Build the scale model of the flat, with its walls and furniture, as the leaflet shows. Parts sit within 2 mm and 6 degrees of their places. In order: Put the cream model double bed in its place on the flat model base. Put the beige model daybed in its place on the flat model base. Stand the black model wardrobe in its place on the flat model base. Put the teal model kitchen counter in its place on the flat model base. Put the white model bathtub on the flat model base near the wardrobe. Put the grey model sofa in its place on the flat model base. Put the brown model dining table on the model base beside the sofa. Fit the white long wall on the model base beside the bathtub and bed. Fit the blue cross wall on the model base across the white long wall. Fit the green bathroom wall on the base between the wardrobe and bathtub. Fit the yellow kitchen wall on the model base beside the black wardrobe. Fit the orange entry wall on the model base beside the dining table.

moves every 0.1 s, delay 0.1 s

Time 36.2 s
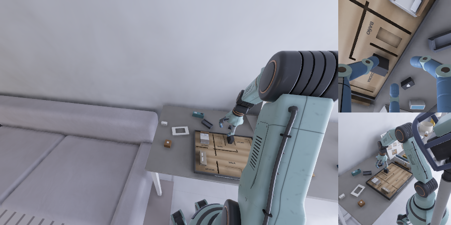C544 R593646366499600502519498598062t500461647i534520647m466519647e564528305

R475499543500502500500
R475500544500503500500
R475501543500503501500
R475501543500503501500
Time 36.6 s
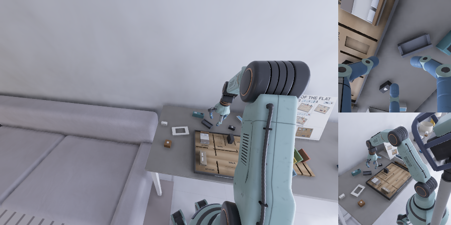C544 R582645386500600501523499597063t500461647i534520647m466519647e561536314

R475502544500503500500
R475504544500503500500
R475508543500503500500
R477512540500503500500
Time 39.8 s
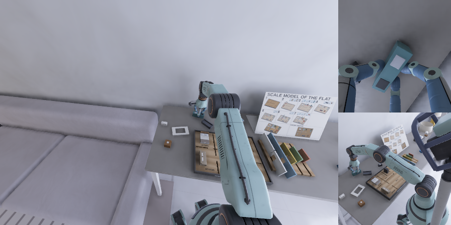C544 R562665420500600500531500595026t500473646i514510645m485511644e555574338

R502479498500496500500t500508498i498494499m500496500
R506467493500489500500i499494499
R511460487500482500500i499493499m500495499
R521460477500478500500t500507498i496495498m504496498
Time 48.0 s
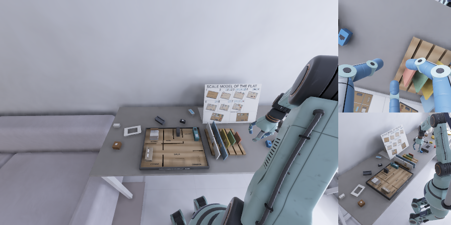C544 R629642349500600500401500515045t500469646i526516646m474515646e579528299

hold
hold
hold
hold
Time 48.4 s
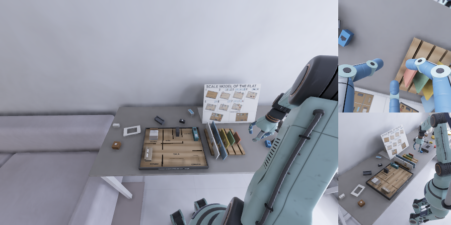C544 R630642348500600500401500515045t500469646i526516646m474515646e580528299

R497491500t500490500i509505500m491505500
R491483499
R478482497i508504500
R464485496
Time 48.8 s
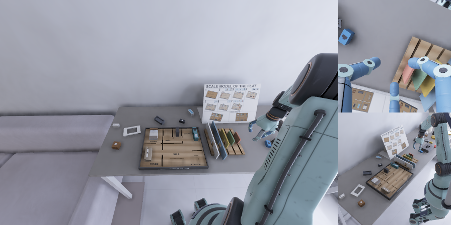C544 R628638348500600500401500515059t500462647i532519646m468518647e578526297

R453491498
R447497499500502501500m499501500
R446500501500514501500
R448500504499526501500
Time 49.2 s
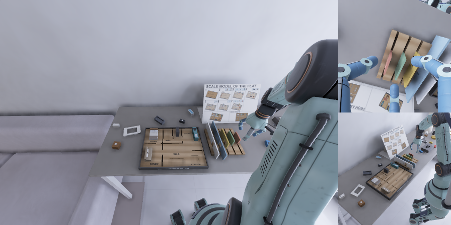C544 R609634347500600500401500516066t500459646i535521646m465520646e566519291

R449500507499531502500
R449500510499532502500
R451500514500532502500
R452500518500533503500
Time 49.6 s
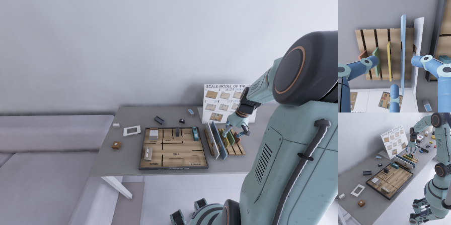C544 R586634350499600499417500556066t500459646i535521646m465521646e557517289

R455500524500533503500
R458500530500533502500
R463501535500533502500
R467500539501533503500
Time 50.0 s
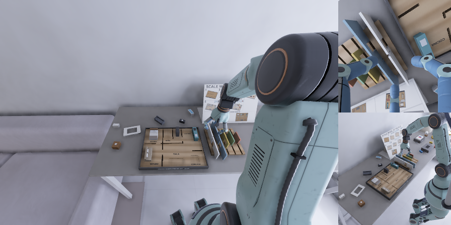C544 R566634359497600499454499589066t500459646i535521646m465521646e552518292

R472500543501533503500
R477500546501533502500
R483501548501532502500
R487500550502533502500
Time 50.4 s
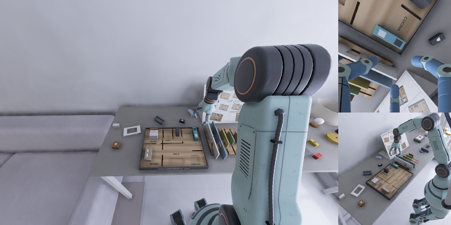C544 R553634377495600502502498600066t500459646i535521646m465521646e549525303

R490500550502533501500
R493500551502532501500
R497500552502533501500
R500502551502533501500
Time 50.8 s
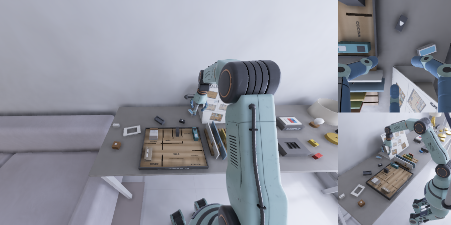C544 R548634399496600505549497587066t500459646i535521646m465521646e548537316

R502507549503532501500
R503515547503531501500
R503530536502524500500
R503543524502515500500
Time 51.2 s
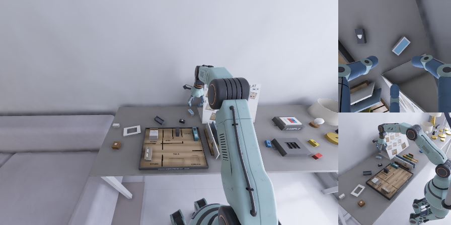C544 R548637421498600509584497554066t500459646i535521646m465521646e548556330

R503545514502508500500
R502539506
R501530502
R501521501
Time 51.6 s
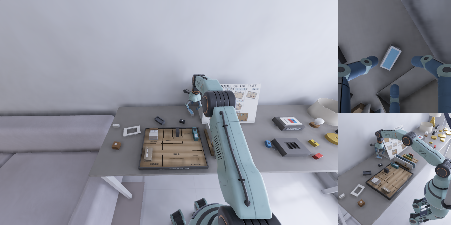C544 R548655428500599510591496540066t500459646i535521646m465521646e548571337

R501510500
hold
R500500500
hold
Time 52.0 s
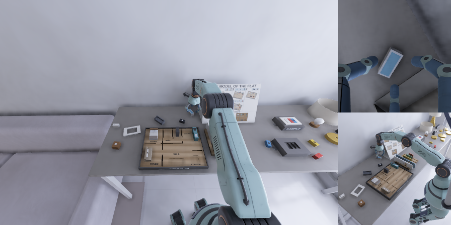C544 R549661428500599511591496541066t500459646i535521646m465521646e548574338

hold
hold
R501507499t500505500i496498500m504498500
R501514499499499500500
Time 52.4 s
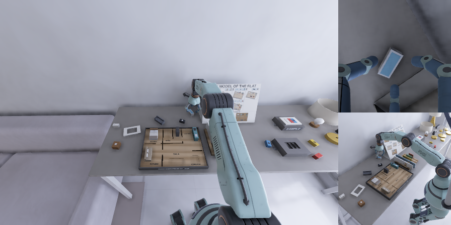C544 R549661428500599511591496541066t500459646i535521646m465521646e548574338

R500516499t500505500i496498500m504498500
R499514500t500505500i496498500m504497500
R499508500t500505500i497498500m504497500
R500502500t500505500i497498500m504497500
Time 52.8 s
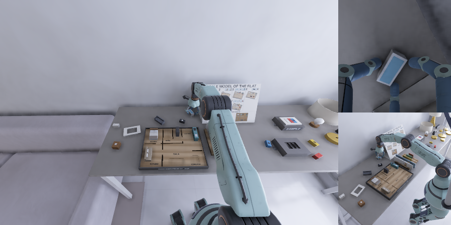C544 R549668428500600510591496541053t500466646i530518646m470518646e548577339

Rt500505500i497498500m504498500
R500500500t500505500i497498500m504498500
Rt500505500i497498500m504498500
Rt500505500i497498500m504498500
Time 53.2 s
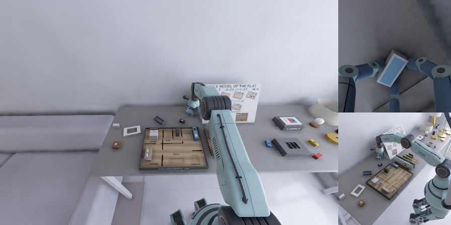C544 R549668428500600510591496541043t500473647i527516646m474515647e548578339

Rt500499500i497498500m499500500
Ri496497500m499500500
Rt500504499i498498500m504497499
Rt500509498i494496498m509495497
Rt500512496i491494496m512493495
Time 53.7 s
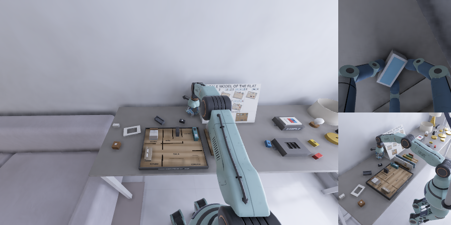C544 R549668428500600510591496541039t500473647i524515647m476514647e548578339

hold
Rt500511496i493493497m506492497
Ri496493497m503492498
R500498500i497493498m502492499
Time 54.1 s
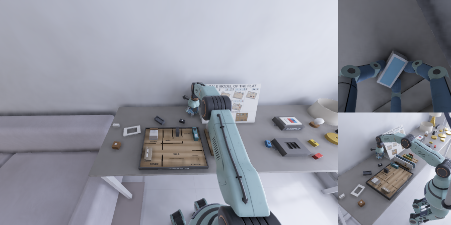C544 R549668428500600510591496541032t500475647i519514645m482514645e548578339

R500490500
R499479498500501500500t500510497i499494499m502493499
R495469493500503501500i500494499m501493499
R489461487500505501500
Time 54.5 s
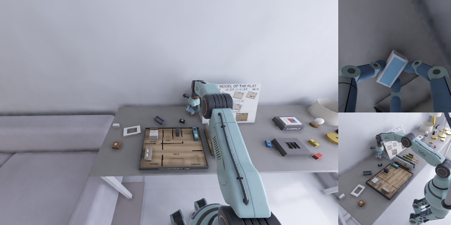C544 R548661427500600510591496540032t500474647i519514645m482513645e548575338

R481463478500506501500t500510496i500494499
R474470470499506501500i501494499m500493498
R470478464499507501500m500493499
R468486462500507501500m499493499
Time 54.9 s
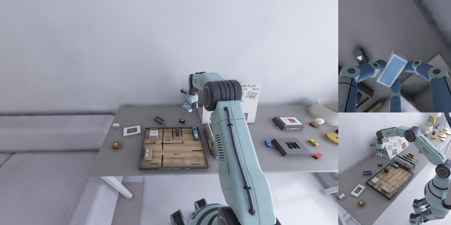C544 R539647416499599510595498532033t500474647i520513645m481513645e544556330

R466493460500507501500
R465497459499506501500
R465499460499506501500
R465501459499507501500
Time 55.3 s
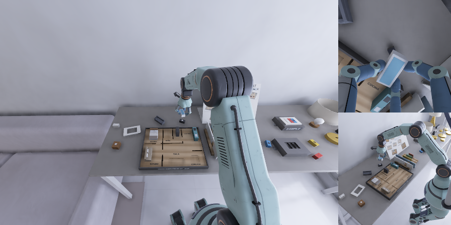C544 R524644398499599511598499522033t500474647i520513645m481513645e538540318

R465503459499507501500
R465506459499507502500
R466512461499506502500
R469518464499506501500
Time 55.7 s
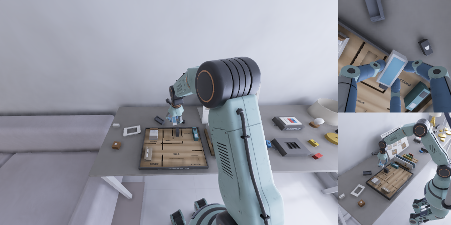C544 R509646380498599510599500511033t500474647i520513645m481513645e532532308

R476525472500506501500
R483530480500505501500
R491528489499503501500
R496521496
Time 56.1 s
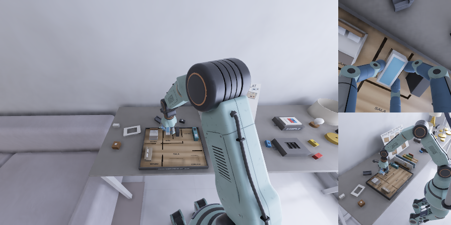C544 R500657369499599510600501503033t500474647i520513645m481513645e526532306

R500511500500501500500
hold
R500500500
hold
hold
